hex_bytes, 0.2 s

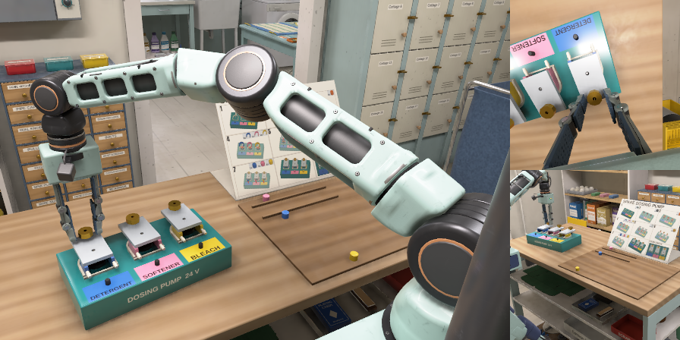R -334 512 708, 0 100 0, -85 0 -53, 38. Base. Camera 635, 1 46 89, 100 -3 0

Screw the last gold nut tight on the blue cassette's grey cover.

800800800800800889E21800800800
